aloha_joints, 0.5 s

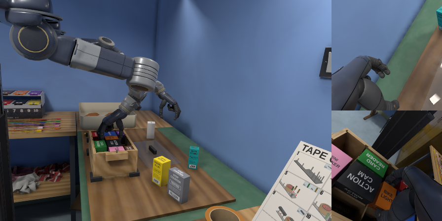R joints -1 74 -106 68 116 -84 -116, 324 38 106, 0 1 -100, -100 -1 0, 51, tips 15 13 124, 24 79 125, 6 79 125, -10 43 56, -22 42 51. L joints 32 92 -120 62 111 -27 -7, 652 175 166, 0 0 -100, -86 50 0, 58, tips 15 -10 124, 24 -83 125, 6 -84 125, -10 -40 66, -21 -39 60. Torso joints 670. Base. Camera 172 -905 462, 38 90 -22, 92 -38 8
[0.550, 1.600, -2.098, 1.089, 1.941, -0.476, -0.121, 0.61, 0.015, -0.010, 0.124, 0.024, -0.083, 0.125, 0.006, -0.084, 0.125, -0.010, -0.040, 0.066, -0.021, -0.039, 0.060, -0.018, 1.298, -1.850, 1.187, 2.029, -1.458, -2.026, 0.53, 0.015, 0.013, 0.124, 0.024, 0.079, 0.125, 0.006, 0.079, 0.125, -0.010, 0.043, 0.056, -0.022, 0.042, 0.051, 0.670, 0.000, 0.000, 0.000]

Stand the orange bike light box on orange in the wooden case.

[0.550, 1.600, -2.098, 1.089, 1.941, -0.476, -0.121, 0.53, 0.014, -0.014, 0.124, 0.024, -0.079, 0.125, 0.006, -0.080, 0.125, -0.010, -0.040, 0.066, -0.021, -0.039, 0.059, -0.004, 1.320, -1.833, 1.220, 2.034, -1.474, -2.001, 0.61, 0.015, 0.009, 0.124, 0.024, 0.083, 0.125, 0.007, 0.083, 0.125, -0.011, 0.042, 0.056, -0.021, 0.041, 0.051, 0.670, 0.000, 0.000, 0.000]
